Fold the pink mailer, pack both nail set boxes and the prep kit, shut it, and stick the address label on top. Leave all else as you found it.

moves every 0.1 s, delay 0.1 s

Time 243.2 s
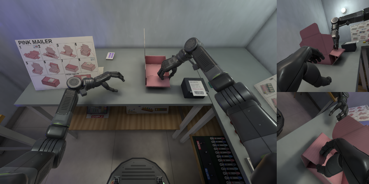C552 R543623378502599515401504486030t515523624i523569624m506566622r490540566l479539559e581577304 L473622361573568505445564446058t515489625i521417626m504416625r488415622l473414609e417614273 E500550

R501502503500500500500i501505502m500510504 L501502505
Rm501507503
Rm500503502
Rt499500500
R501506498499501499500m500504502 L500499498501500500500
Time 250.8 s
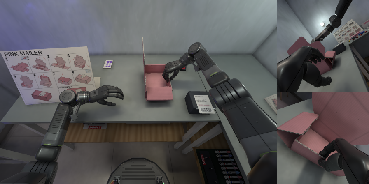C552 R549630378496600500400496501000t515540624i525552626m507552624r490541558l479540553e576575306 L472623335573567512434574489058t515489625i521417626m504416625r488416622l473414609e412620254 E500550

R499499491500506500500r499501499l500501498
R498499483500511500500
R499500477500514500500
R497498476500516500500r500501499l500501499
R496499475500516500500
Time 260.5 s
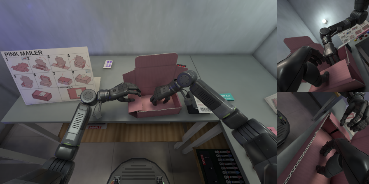C552 R531640341506599514401507492036t515522624i524572625m506572625r490540566l478539559e598597279 L496620338572567518435574484032t516475622i521428625m504428625r488427622l473425609e425623257 E500550

Lt499516503
R502507500 Lt499516503
Ri501503501 Lt499517503
Lt499520502i500497500m500497500r500497500l500498500
Ri501504502 L498498499499500500500t499528500i500492500m500492500r500491500l500493500
L494488498500500499500t499536499i500487500m500487500r500486500l500487500
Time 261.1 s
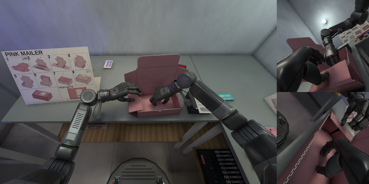C551 R531640342504599515400505492035t515522624i523570624m506572625r490540566l478539559e598598279 L496619338572567518435575484035t515476624i521426625m504426625r488426622l473424609e425623257 E500550

Ri501505502 L487485495500501497500t501536497i500488500m500488500r500488500l500488500
L480487492501502494500t501522496i500493500
Ri501506502 L475496492502501493500t501500500
L474506495502500494500t500484502
Ri501507501 L479516498501500495500t500481503
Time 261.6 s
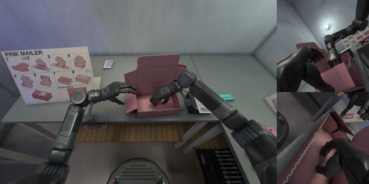C552 R531640342504599515400505492034t515522624i524570625m506572625r490540566l478539559e598598279 L487614335578560518441580487083t515511622i521413626m504413625r488412622l473412609e421623254 E500550

L487522500500501496500t500487501
Ri501508501 L495524500500501497500
L501521501501500497500t500497500
Ri501508501 L506515501
L509509502
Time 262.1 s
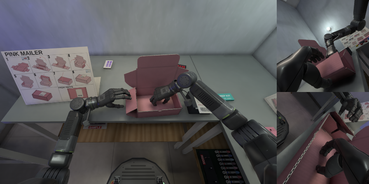C552 R531640342504599515400505492035t515522624i524571625m506572625r490540566l478539559e598598279 L483625334582554519447584488066t515494624i521413626m504413625r488412622l473412609e423624250 E500550

Ri501509502 L511505502
L510502502
L507501501
hold
Ri501509501
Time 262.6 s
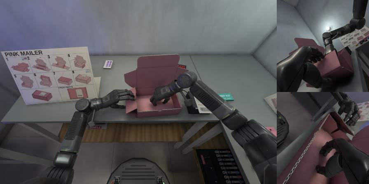C552 R531640342504599515400505492035t515522624i524571626m506572625r490540566l478539559e598598279 L487627335582554519447584488066t515494624i521413626m504413625r488412622l473412609e426625251 E500550

hold
Ri501510501
L503500502
L506500502
L509499503
Ri501510501 L510498503499500502500e496499504
L512497502499500503500e491497505
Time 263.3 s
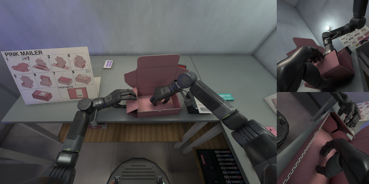C552 R531640342504599515400505492035t515522624i524572625m506572625r490540566l478539559e598598279 L490627335582555519447584488066t515494624i521413626m504413625r488412622l473412609e427625251 E500550

R500507499500500498500 L512497502499500504500e492497505
Ri501510502 L513498502499500504500e497498505
L513498502499500504500
Ri501511502 L513498502499500504500
L511499502499500504500
